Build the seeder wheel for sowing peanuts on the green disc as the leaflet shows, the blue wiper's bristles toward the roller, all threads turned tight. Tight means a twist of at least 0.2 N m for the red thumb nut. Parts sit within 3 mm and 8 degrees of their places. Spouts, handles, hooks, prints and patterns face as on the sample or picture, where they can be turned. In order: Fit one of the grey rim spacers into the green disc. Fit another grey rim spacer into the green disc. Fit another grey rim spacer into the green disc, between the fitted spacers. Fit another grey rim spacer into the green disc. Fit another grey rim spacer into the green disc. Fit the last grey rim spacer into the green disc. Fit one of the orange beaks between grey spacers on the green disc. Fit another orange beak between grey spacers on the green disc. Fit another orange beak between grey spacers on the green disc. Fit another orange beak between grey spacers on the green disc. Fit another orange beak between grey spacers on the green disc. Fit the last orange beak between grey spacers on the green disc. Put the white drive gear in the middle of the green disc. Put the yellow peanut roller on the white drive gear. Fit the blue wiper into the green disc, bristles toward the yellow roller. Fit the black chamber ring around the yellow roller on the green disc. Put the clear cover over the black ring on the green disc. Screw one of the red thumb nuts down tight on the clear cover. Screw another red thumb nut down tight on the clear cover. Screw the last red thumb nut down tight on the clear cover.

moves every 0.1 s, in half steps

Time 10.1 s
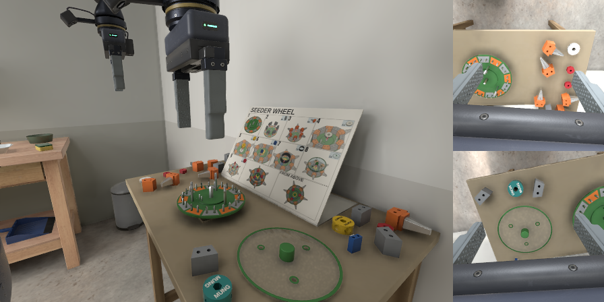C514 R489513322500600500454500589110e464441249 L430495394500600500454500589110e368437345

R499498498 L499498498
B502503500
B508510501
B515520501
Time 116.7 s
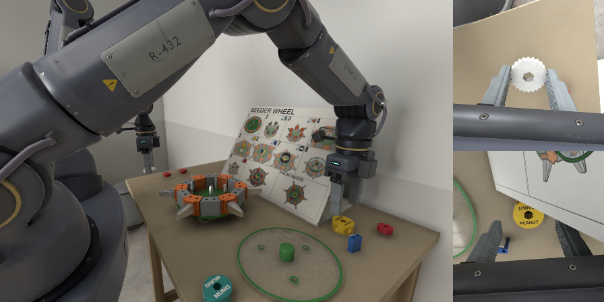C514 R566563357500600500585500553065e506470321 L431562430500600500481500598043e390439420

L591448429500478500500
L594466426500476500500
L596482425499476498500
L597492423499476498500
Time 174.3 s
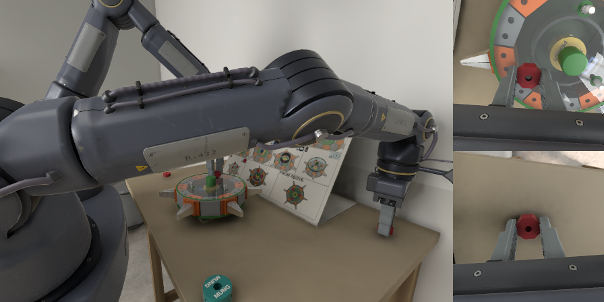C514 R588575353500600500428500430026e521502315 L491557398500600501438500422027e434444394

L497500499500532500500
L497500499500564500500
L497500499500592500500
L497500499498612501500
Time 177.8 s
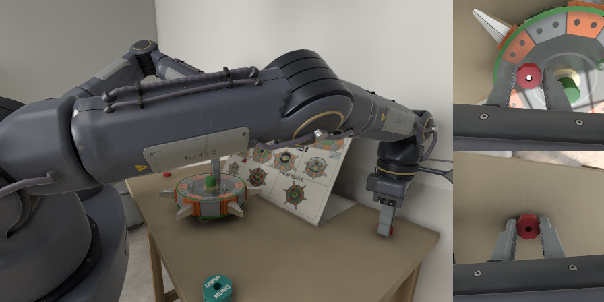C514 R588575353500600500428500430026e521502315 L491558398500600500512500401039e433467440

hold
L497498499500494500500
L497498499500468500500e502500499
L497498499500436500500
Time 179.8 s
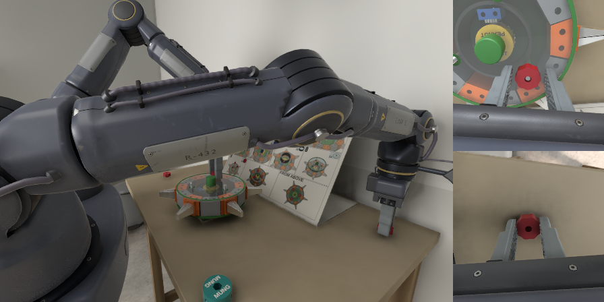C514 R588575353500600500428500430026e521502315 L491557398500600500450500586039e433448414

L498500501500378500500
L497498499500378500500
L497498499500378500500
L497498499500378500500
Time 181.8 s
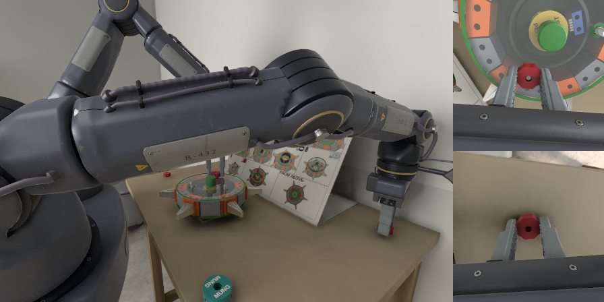C514 R588575353500600500428500430026e521502315 L491557398500600500400500496027e434445404

L496500499500620500500
L496500499500622500500
L496500499500622500500
L496500499500622500500
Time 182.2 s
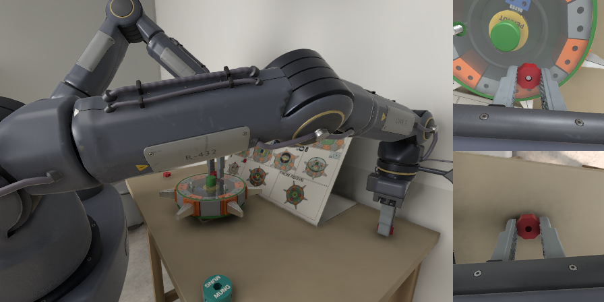C514 R588575353500600500428500430026e521502315 L491558398500600500435500576027e433448412

L496500499500620500500e499520544
L496500499500622500500
L496500499500622500500
L496500499500620500500
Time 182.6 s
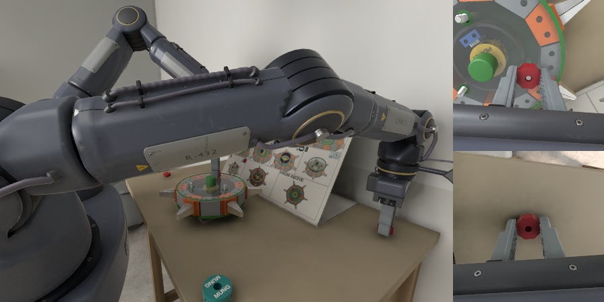C514 R588575353500600500428500430026e521502315 L491558398500600500518500598027e433451420

L496500499498620501500
L496500501498620501500
L496500501500622500500
L496500501500624500500
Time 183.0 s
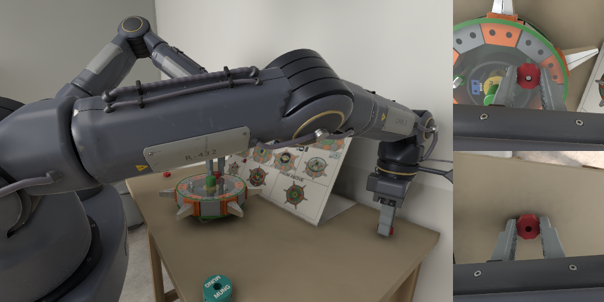C514 R588575353500600500428500430026e521502315 L491558397500600500588500548027e433455427

L496500501500620500500
L496500501500622500500e503532537
L496500501500622500500
L496500501500622500500
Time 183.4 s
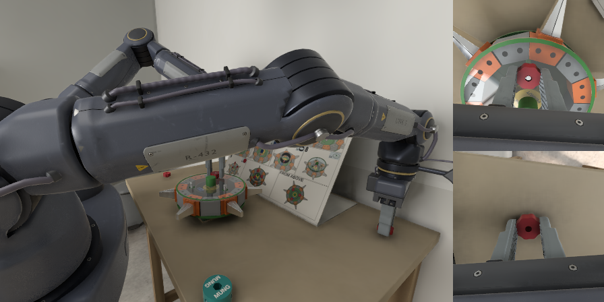C514 R588575353500600500428500430026e521502315 L491558397500600500592500462027e433461434

L496500501500622500500
L496500501500620500500
L496500501500604500500
L498500501500580500500
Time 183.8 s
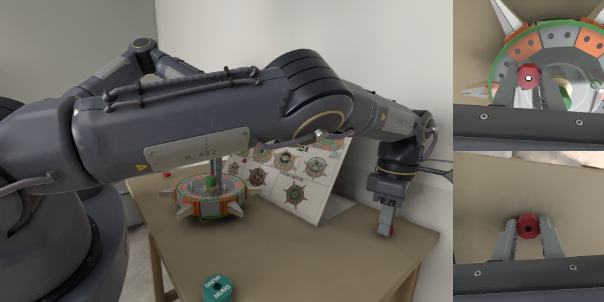C514 R588575353500600500428500430026e521502315 L491558397500600500533500406027e433466439

L498500501500548500500
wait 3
L498500501500500500512
hold
hold
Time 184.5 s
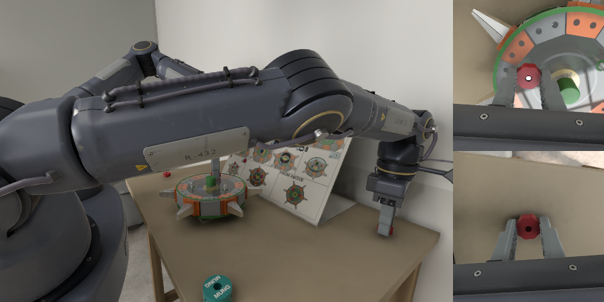C514 R588575353500600500428500430026e521502315 L491558398500600500512500401027e433467440

hold
hold
hold
L497498499500482500500
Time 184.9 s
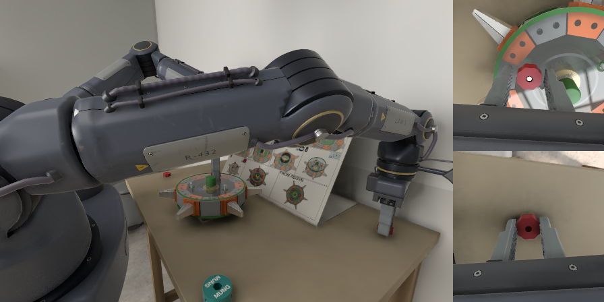C514 R588575353500600500428500430026e521502315 L491558398500600500512500401039e433467440

L497498499500452500500e502494493
L497498499500422500500
L497498499500396500500
L497498499500384500500
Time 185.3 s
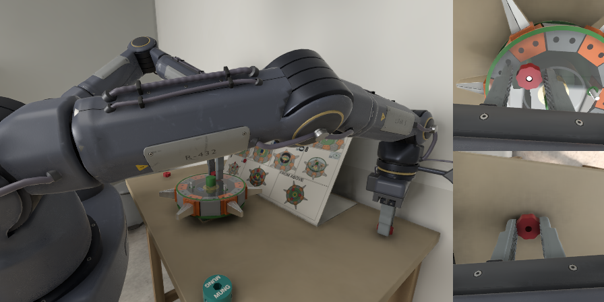C514 R588575353500600500428500430026e521502315 L491558398500600500561500421039e433464437

L497498499502380499500
L498498501500378500500e502480474
L498498501500378500500
L498500501500378500500
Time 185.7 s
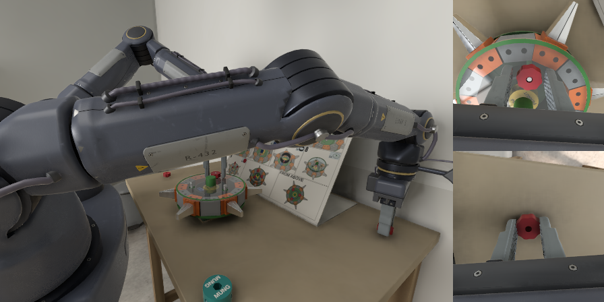C514 R588575353500600500428500430026e521502315 L491558398500600500600500498039e433458431

L497498499500380500500
L497498499500378500500
L498498501500380500500
L498500501500378500500
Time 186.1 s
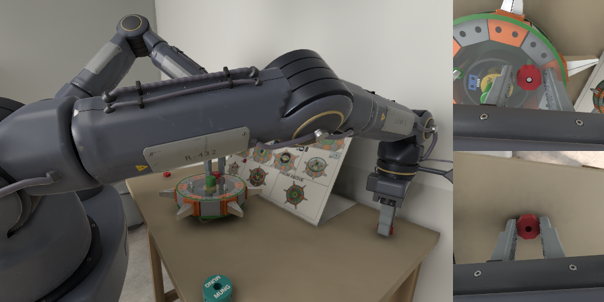C514 R588575353500600500428500430026e521502315 L491558398500600500565500576039e433453424

L500498500500376500500e505486471
L497498499500378500500
L497498499500380500500
L497500499500378500500
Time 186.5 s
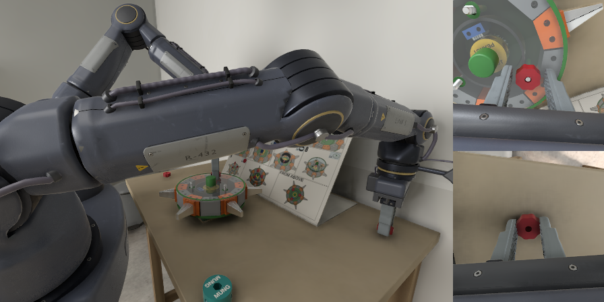C514 R588575353500600500428500430026e521502315 L491558398500600500481500598039e433450417

L498500501500378500500
L498498501500380500500
L498498501500378500500
L497498499500376500500
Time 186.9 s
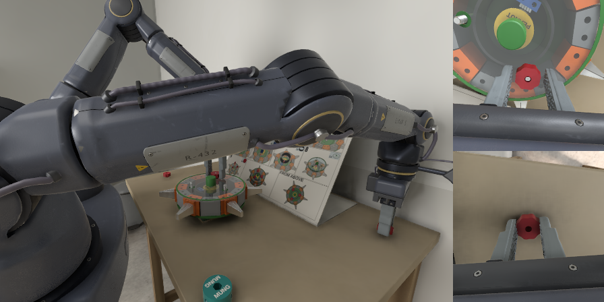C514 R588575353500600500428500430026e521502315 L491558398500600500411500546039e433447409

L498498501500378500500e506494467
L498498501500380500500
L498500501500380500500
L497500499502390499500
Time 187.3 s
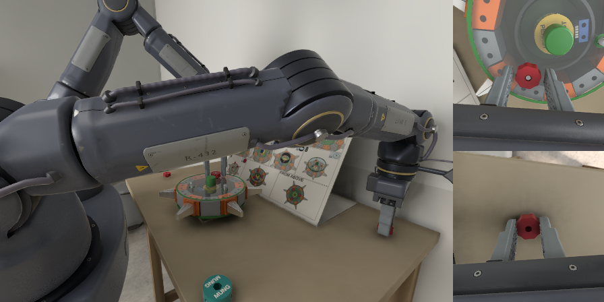C514 R588575353500600500428500430026e521502315 L491558398500600500409500460039e434445401

L497500499502406499500
L497498499500436500462
L498498501500470500500
hold
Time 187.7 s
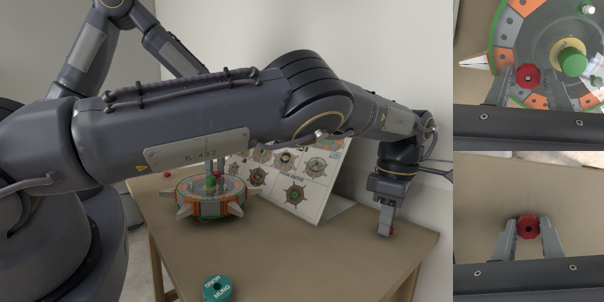C514 R588575353500600500428500430026e521502315 L491558398500600500439500421039e435444395

hold
hold
hold
hold
hold
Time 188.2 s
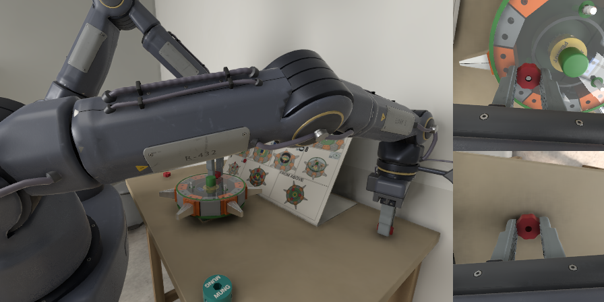C514 R588575353500600500428500430026e521502315 L491558398500600500439500421027e435444395

L497498499499514498500
L497498499499540498500
L497498499500566500500
L497500499500586500500
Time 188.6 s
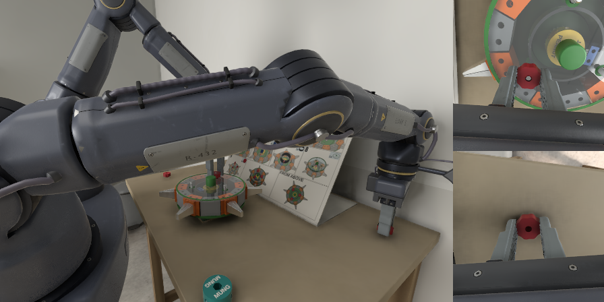C514 R588575353500600500428500430026e521502315 L491558398500600500420500440027e434444397

L497500499500596500500
L497500499500600500500e498510545
L497500499500594500500
L497500499498580501500
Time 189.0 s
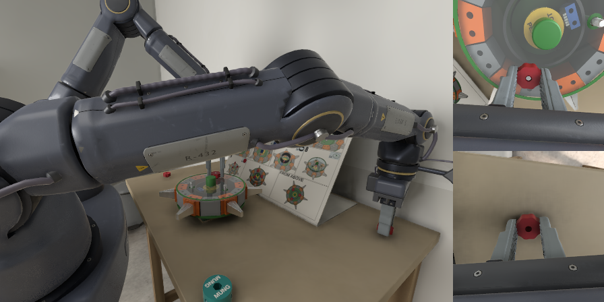C514 R588575353500600500428500430026e521502315 L491558398500600501400500505027e434446405

L496498499498556501500
L496498499500530500500
hold
hold
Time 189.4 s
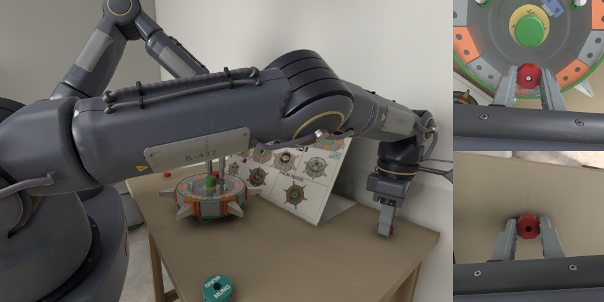C514 R588575353500600500428500430026e521502315 L491558398500600500404500528027e433446408

L496498499500516500500
L496498499500526500500
L496498499500532500500
L496498499500532500500
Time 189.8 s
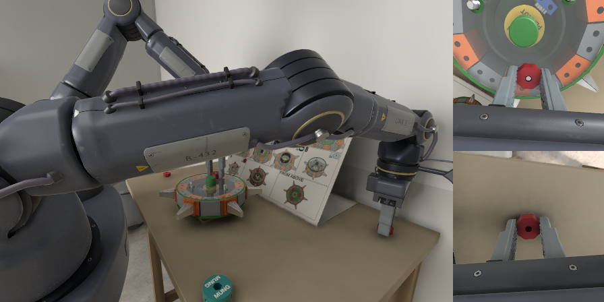C514 R588575353500600500428500430026e521502315 L491558398500600500408500540027e433447409

L496498499500522500500
hold
hold
L496498499500506500512
hold
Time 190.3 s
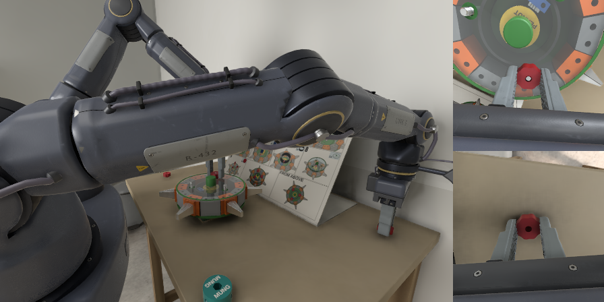C514 R588575353500600500428500430026e521502315 L491558398501600500412500547027e433447409

hold
hold
hold
L498500501
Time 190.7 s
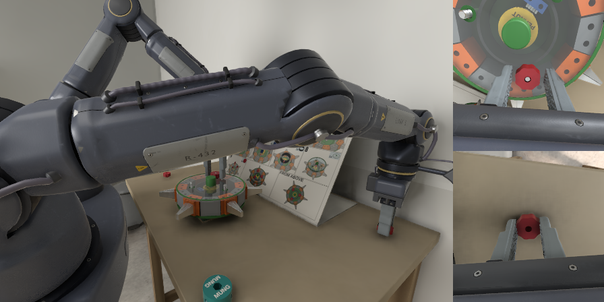C514 R588575353500600500428500430026e521502315 L491558397500600500412500548039e433447410

R496496501
R496488499 L498496501
R491474499500498500500 L498490501
R473452494500488500500e495454464 L498478501
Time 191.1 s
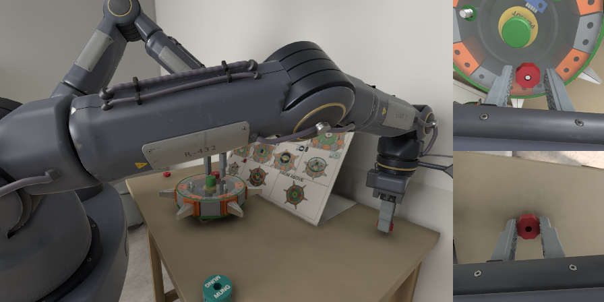C514 R587572353500600500429499429026e521500314 L491557398500600500413500549039e433447410

R450432489500476500500 L496470501
R427422481502464499500 L491470505500498500500
R407424479500454500500 L485476511500494500500
R391426480500448500500 L471484526500488500500
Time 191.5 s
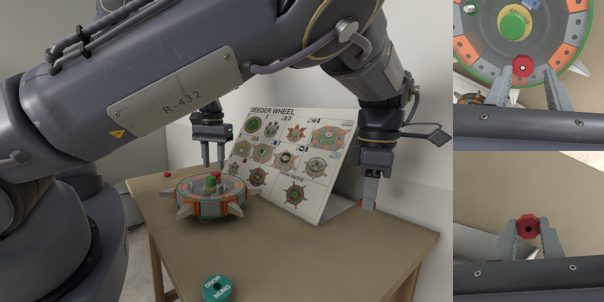C514 R571556350501600500452501412026e516480299 L489551399500600500411500546039e428444410

R377424485501440502500 L450490547500480500500
R369434491499434503500 L431496566500470500500
R370456502499432503500 L419498574500466500509
R375478515499432503500 L413502582500462500500
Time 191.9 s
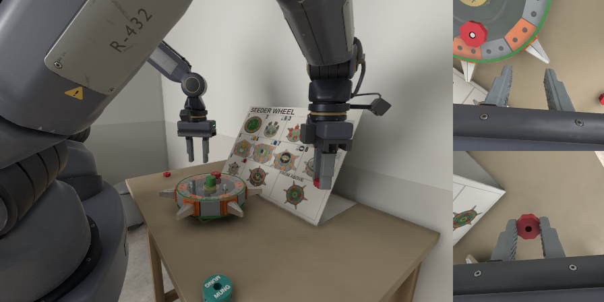C514 R544544349501600500498500400026e504463287 L475550414500600500403500525039e417441414

R376490527501432502500 L410504586500460500500
R379498541501432502500e487486500 L407512584500462500500
R380498553501432502500e499496515 L407522584500462500500
R386500564500432500500 L411534583501462502500
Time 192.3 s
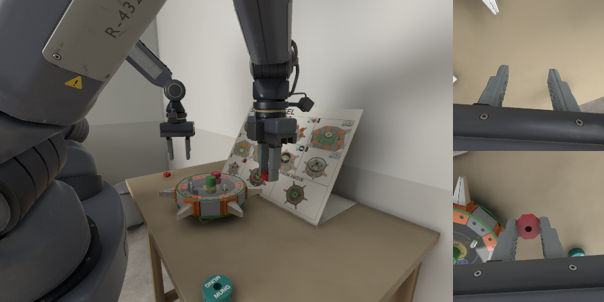C514 R519544359500600500546500411026e500458287 L456554432501600500400501497048e404439417

R392500570500434500500 L414542580501462502500
R403500571501440502500 L422542571500466500500
R417498562501452502500 L437534558502474499500
R444498543500466500500 L458524539503482501500
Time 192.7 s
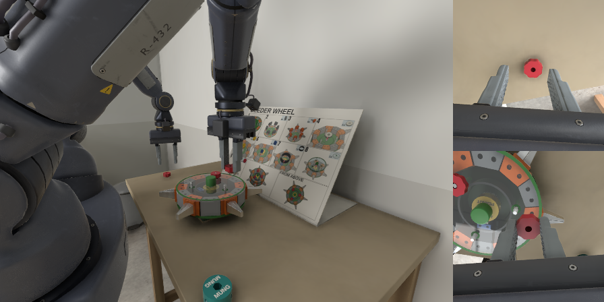C514 R500544374500600500578500437026e503460298 L441562447500600500403500474048e401440422

R467498523500480500500 L475514521501490502500
R488498508 L490504507500496500500
R496498501
hold
hold
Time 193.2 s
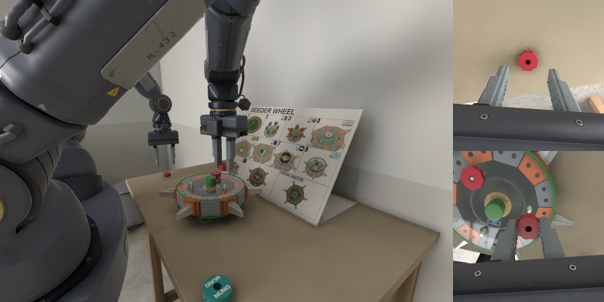C514 R498544376500600500581500441026e503460302 L439564449500600500404500471048e402441423

R499500498500498500500
hold
hold
L501498496
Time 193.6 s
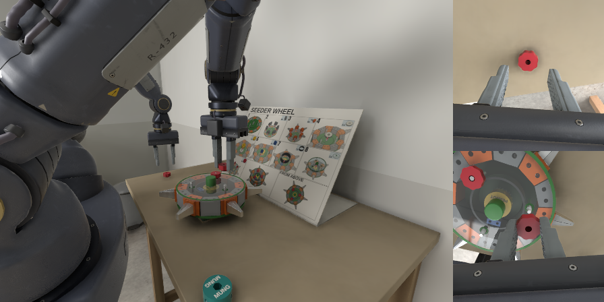C514 R498544376500600500581500442026e503460302 L439564449500600500404500471048e402441423

hold
hold
hold
R499500498
R499506498502502499500
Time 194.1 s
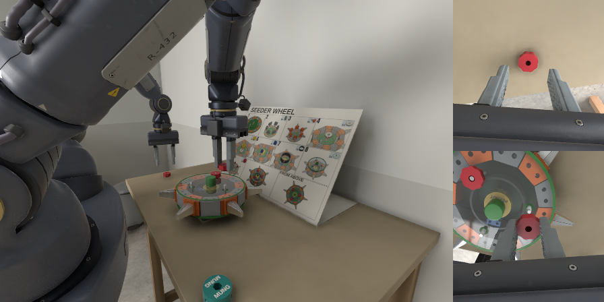C514 R498544376500600500581500442026e503460302 L440564449500600500404500471048e402441423

R499518496
R497528497 L499500498
R499532496 L499504498
R499532498 L500510500
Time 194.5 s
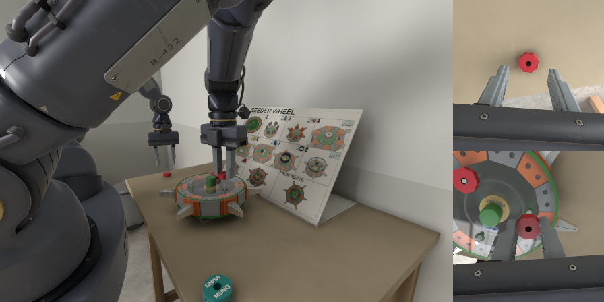C514 R498550376500600500581500441026e504462303 L440564449500600500404500471048e402441423

R499520498 L498522501500502500500
R497512499 L497536499
R497506499 L497542499
R499506498 L499538498
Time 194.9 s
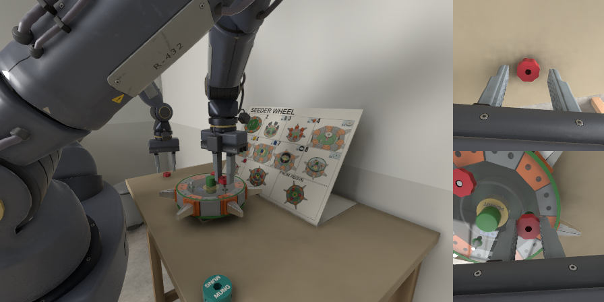C514 R498553376500600500581500441026e505463304 L440572449500600500404500472048e408444427

R499506498 L499528498
R499504498 L499516498
hold
hold
L499498498500500500460
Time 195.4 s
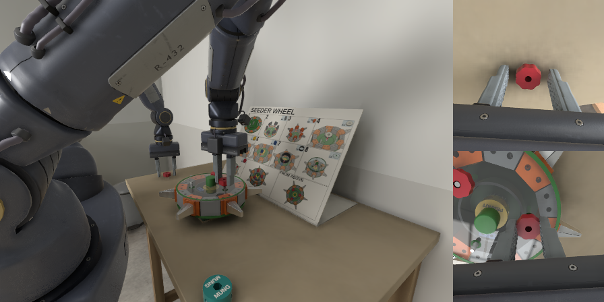C514 R498554376500600500581500441026e506464304 L440575449500600500404500472048e411446429

L499498498500500500460
L499498498500500500460
L500498500502500499461
R497500499
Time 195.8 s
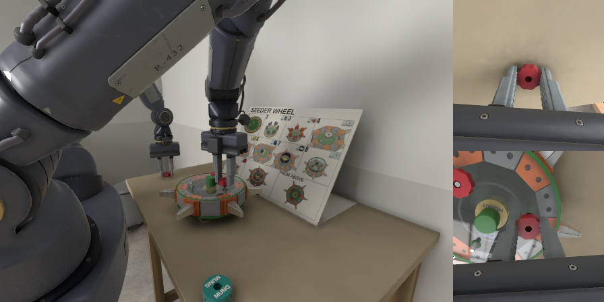C514 R498554376500600500581500441026e506464304 L440575449500600500404500472027e411446429

L497500499500500500500
hold
hold
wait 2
R497504499
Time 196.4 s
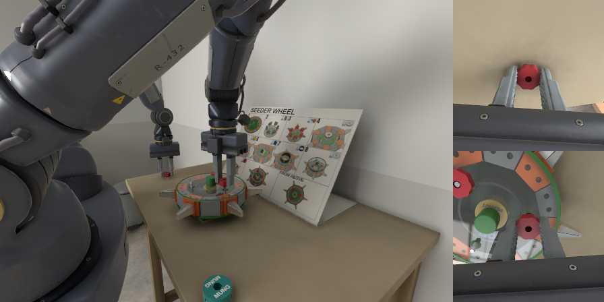C514 R498554376500600500581500441026e506464304 L440575449500600500404500472027e411446429

R497508499
R498510501
R498508501500506500500
R497504499500532500500
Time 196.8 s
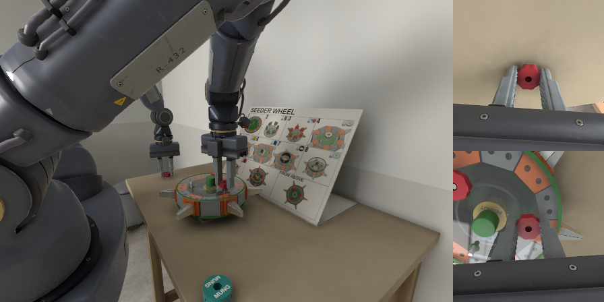C514 R498556376500600500580500440026e506464305 L440575449500600500404500472027e411446429

R496500499500564500500
R496500499501592502500e486486509
R496500499501612502500
R496500499500620500500
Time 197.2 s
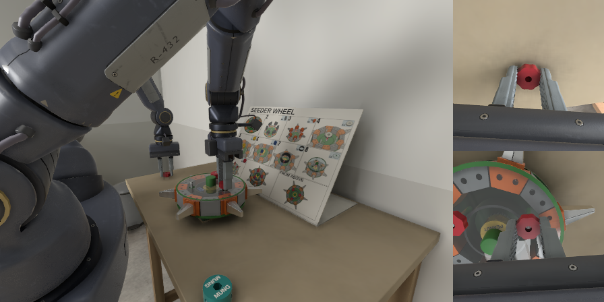C514 R498556376500600500530500405026e503461307 L440575449500600500404500472027e411446429

R496500501500622500500
R496500501500622500500
R496500499502622499500
R496500499502622499500
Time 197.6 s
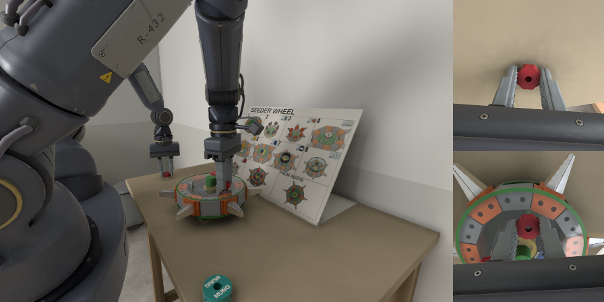C514 R498556376500600500445500417026e497455310 L440575449500600500404500472027e411446429

R496500499500622500500
R496500499500622500500e478484516
R496500499500622500500
R496500499500624500500
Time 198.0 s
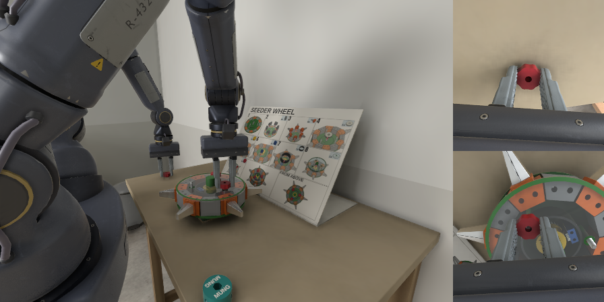C514 R498556376500600500400500491026e491451313 L440575449500600500404500472027e411446429

R496500499500622500500
R496500499500624500500
R496500499500622500500
R496500499500622500500
